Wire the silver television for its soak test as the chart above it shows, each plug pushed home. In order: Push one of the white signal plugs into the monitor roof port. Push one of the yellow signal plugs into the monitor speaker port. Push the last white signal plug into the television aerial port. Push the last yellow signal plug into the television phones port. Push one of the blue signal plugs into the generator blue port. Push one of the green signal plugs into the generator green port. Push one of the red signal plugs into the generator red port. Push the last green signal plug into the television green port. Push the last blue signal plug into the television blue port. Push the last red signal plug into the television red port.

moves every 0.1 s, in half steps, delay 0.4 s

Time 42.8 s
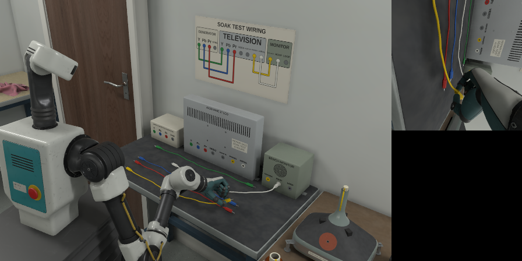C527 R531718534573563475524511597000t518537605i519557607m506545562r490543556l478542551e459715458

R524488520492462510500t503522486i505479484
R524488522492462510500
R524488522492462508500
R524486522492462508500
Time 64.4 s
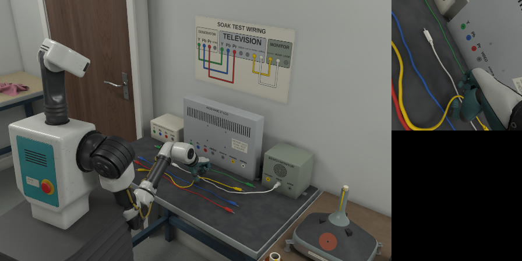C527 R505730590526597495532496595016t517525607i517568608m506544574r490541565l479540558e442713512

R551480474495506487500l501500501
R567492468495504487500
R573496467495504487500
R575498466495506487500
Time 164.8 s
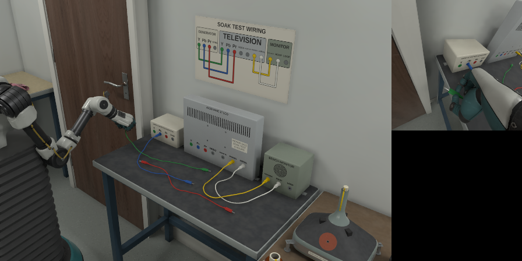C527 R411713679497593537600500508001t519534606i519555608m507546562r490543556l478541551e341713612

hold
R492500506500502500500
R487504511498504498500
R493502511495512495500
R503498505494520492500
R519490496492528488500
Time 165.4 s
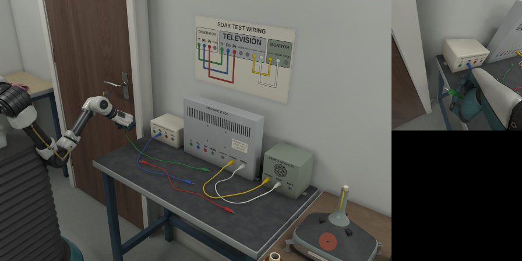C527 R411713679497593537600500508001t519534606i519555608m507546562r490543556l478541551e340713612

R529486488490532488500
R533486483489532487500
R533488481489532485500
R530494476489534485500
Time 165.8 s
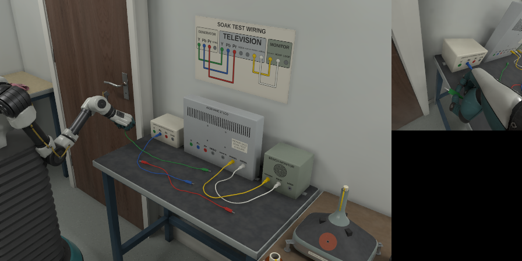C527 R412714681504594534600496497001t519534606i519555608m507546562r490543556l478541551e336712617

R525502473489534485500
R521508470489532487500
R521514470489532487500
R524516475489530487500
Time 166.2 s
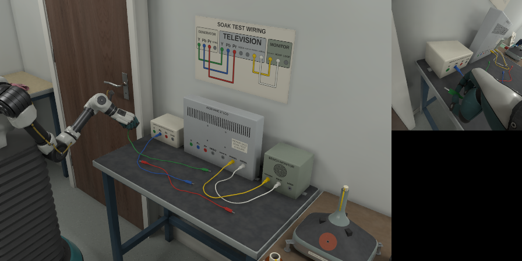C527 R420712677521595524596486475001t519534606i519555608m507546562r490543556l478541551e338710621

R524520483490528490500
R526522495492522490500
R525524506495516493500
R519520508497510495500
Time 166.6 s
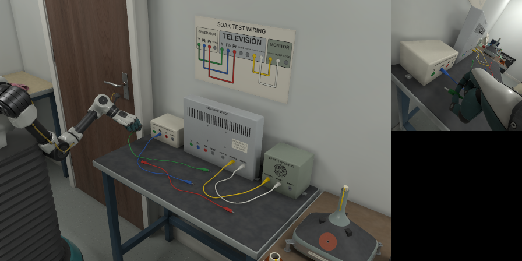C527 R425714671532594512587476457001t519534606i519555608m507546562r490543556l478541551e340709621

R513512507498506498500
R505504503498504498500
hold
R496496499500500500500
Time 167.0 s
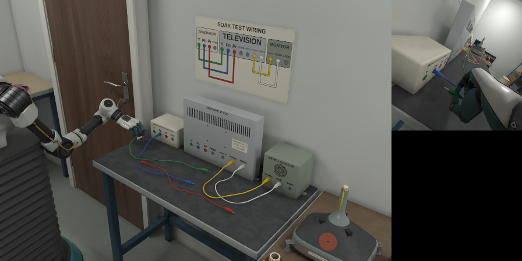C527 R431720669539592500576467445001t519534606i519555608m507546562r490543556l478541551e345706623

hold
hold
R498496500
hold
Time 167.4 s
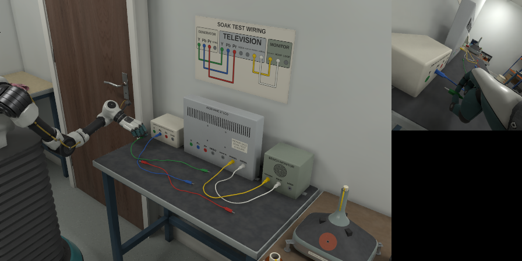C527 R433721670541591498574465443001t519534606i519555608m507546562r490543556l478541551e346706624

hold
R511496515
R522496530
R527496535
R524496532
R519496525
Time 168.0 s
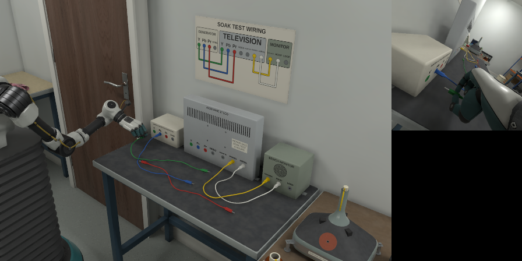C527 R433722670540592498575466443001t519534606i519555608m507546562r490543556l478541551e347705625

R513496517
R510496512
R506494510
R506494510
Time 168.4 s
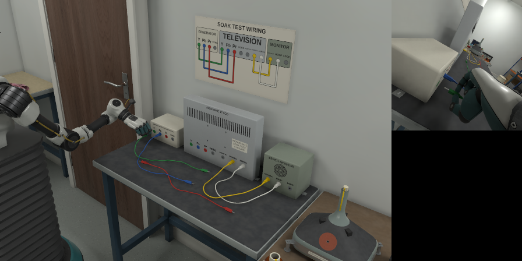C527 R439722677540592497575466443001t519534606i519555608m507546562r490543556l478541551e351699631

R504496509t500511494i502489493
R503494507t501514492i503487491
Rt502516490i503484489
Rt503518489i502481486
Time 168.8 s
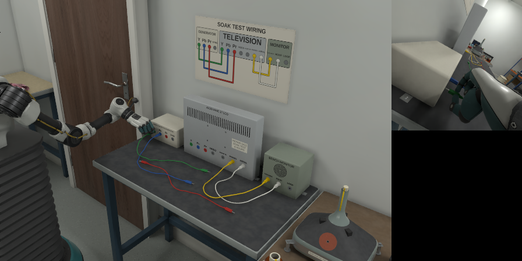C527 R441722679540592497575466443001t519534606i519555608m507546562r490543556l478541551e353697632

Rt504521487i504480484
Rt504523485i505478482
Rt504524484i505477481
hold
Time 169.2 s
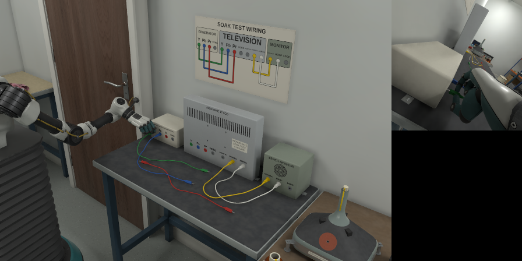C527 R442722680540592498575466443001t517535606i519555608m507546562r490543556l478541551e354696633

Rt505523484
hold
hold
hold
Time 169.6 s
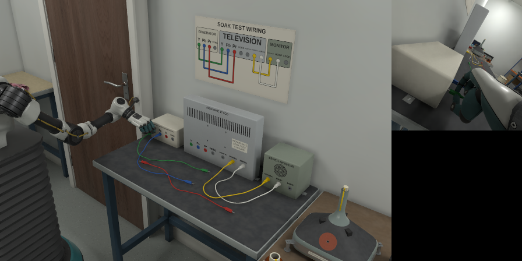C527 R442722680540592498575466443000t517535606i519555609m507546562r490543556l478541551e354696633

hold
hold
hold
hold
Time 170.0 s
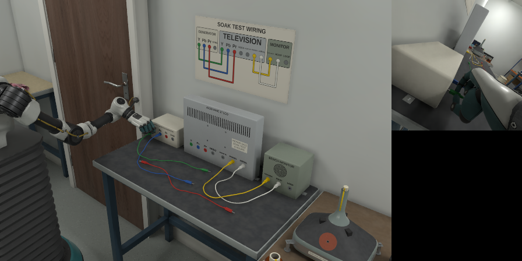C527 R442722680540592498575466443000t517535606i519555609m507546562r490543556l478541551e354696633

R500498508502506498500
R503500513503512495500
R505498515493510484500
R504496517483504476500
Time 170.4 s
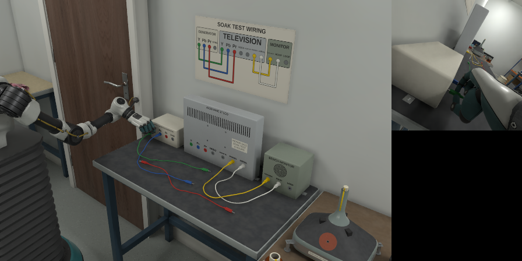C527 R442722680540592498575466443000t517535606i519555609m507546562r490543556l478541551e354696633

R505498515476500470500
R505498513479498473500
R504498511495498493500
R504496509513500515500
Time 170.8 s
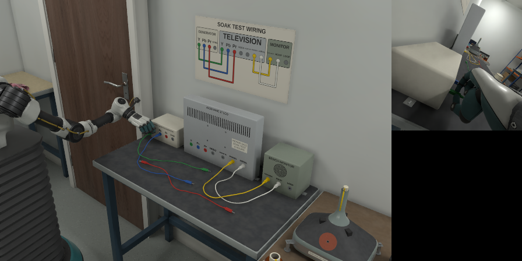C527 R442722681544589494569462439000t517535606i519556609m507546562r490543556l478541551e355693636

R506496508523500528500
R506496508524500528500
R506496510516498518500
R504496509509498506500
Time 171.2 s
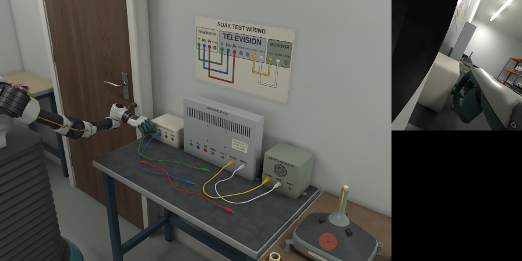C527 R443722682555582485563447444000t517536606i519556609m507546562r490543556l478541551e355691638

R499498504509496496500
R496498499515492487500
R495498497518490484500t504523484
R494496499518492484500
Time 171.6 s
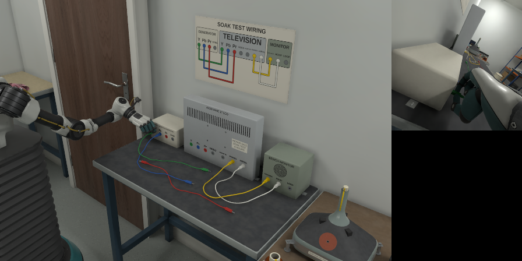C527 R443722682542591496570465438000t516536606i519556609m507546562r490543556l478541551e356692637

R496494499512496490500
hold
R496494501
hold
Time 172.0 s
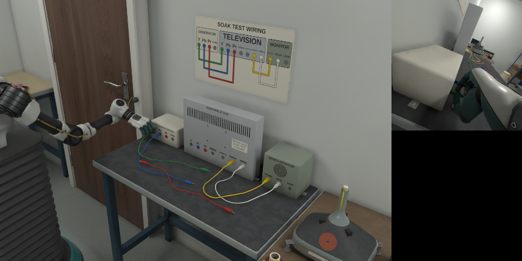C527 R443722682549587508571466438000t517536606i519556609m507546562r490543556l478541551e352699631

Rt503518490i504481486
Rt501506497i501493496
Rt500499500i500501500
R496496499t500497500i500503500
Rt500495500i499505499
Rt500491501i499510498m500499505r500498503l500500503
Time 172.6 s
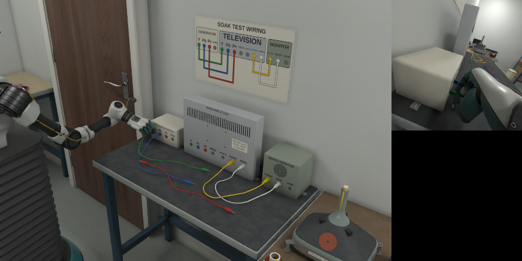C527 R443722683551585511570466438000t517536606i518556610m507546562r490543556l478541551e351700630

Rt501496500i499508498m500499506r500499503l500499503
Ri500504499m500498508r500498507l501498506
Ri500499500m500499507r500499503l500499503
R494488499
